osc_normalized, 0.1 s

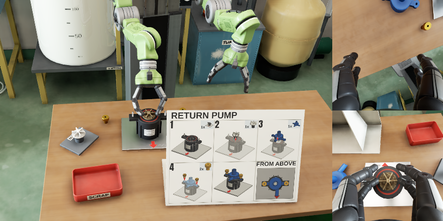R 592 -242 976, 62 -15 -77, -23 -97 0, 38, tips 18 -28 146, 18 26 146, -18 30 146, -18 -29 146. L 521 102 986, 2 -11 -99, -57 -82 8, 126, tips 18 74 147, 18 -74 147, -18 -74 147, -18 74 147. Base. Camera 1517 -556 1833, -70 29 -65, 33 94 5

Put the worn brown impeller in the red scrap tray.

[-0.001, 0.001, 0.015, 0.000, 0.000, 0.000, 0.49, 0.000, -0.009, 0.000, 0.000, 0.013, 0.004, 0.000, 0.008, 0.003, 0.000, -0.016, 0.003, 0.000, 0.000, 0.000, 0.000, 0.000, 0.000, -1.00, 0.000, 0.000, 0.000, 0.000, 0.000, 0.000, 0.000, 0.000, 0.000, 0.000, 0.000, 0.000, 0.000, 0.000, 0.000]
